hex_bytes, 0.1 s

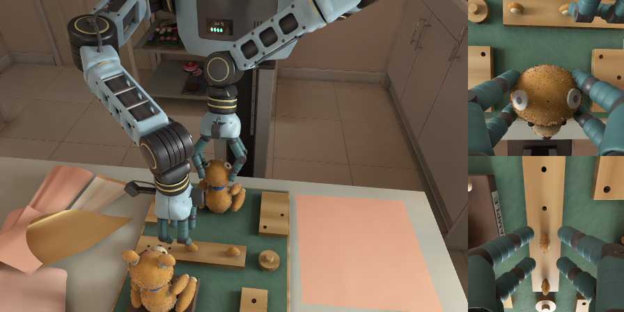R -107 587 438, 0 100 0, 11 0 99, 22, tips 18 -19 131, 19 19 131, -19 19 131, -19 -19 131. L -35 537 562, -7 93 -36, -99 -4 11, 47, tips 20 31 130, 19 -32 130, -19 -33 131, -19 32 131. Base. Camera 676, 0 66 75, 100 0 0

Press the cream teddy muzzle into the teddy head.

800800800800800800CD4800800800800800800800800800800800800800800800800800800B6E800800800800800800800800800800800800800800800
